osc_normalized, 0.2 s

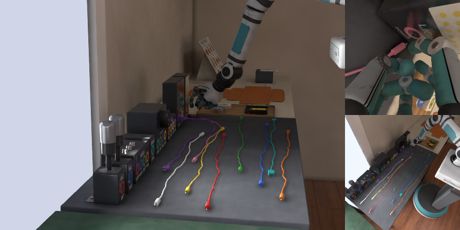R 689 -312 40, 60 -35 -72, -28 -93 22, 21, tips 0 9 129, 27 -9 146, 17 23 147, 15 -10 113, 21 8 87. Base. Camera 359 1984 519, 19 -96 -21, -98 -19 0

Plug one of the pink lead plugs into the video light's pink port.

[0.000, 0.000, 0.000, 0.000, 0.000, 0.000, 0.54, 0.000, 0.000, 0.015, 0.000, 0.000, 0.000, 0.000, 0.000, 0.000, -0.001, 0.001, -0.037, 0.000, 0.000, 0.000, 0.000, 0.000, 0.000]
